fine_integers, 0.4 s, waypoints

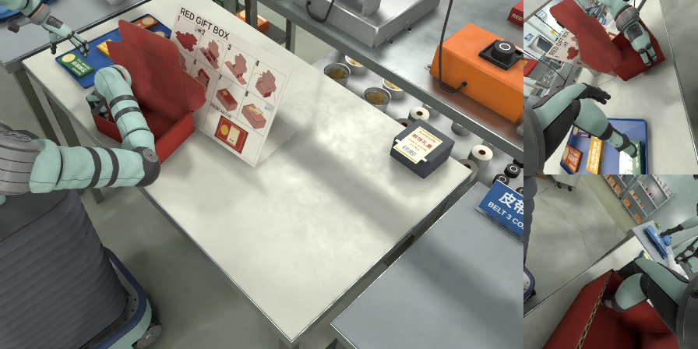R 371 108 835, 0 0 -100, -15 99 0, 4, tips 10 26 104, 18 41 104, 2 43 104. L 409 309 932, 0 0 -100, -64 77 0, 81, tips 13 11 103, 18 -89 104, 3 -90 105. Base. Camera 12 -985 1870, 42 46 -78, 74 -68 -1
37103,10832,83538,2408,-31320,49,359,1036,2559,10422,1839,4095,10450,204,4259,10395,40946,30922,93184,-10745,29521,-35,8060,1275,1091,10309,1802,-8928,10383,330,-8974,10520,0,0,0

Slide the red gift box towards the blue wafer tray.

37320,11309,83553,1385,-31373,56,0,1232,5357,9221,1607,2793,9756,472,3135,9706,40937,30855,93219,-10743,29515,-13,8060,1253,1095,10338,1796,-8932,10380,326,-8960,10502,-4,-6,0
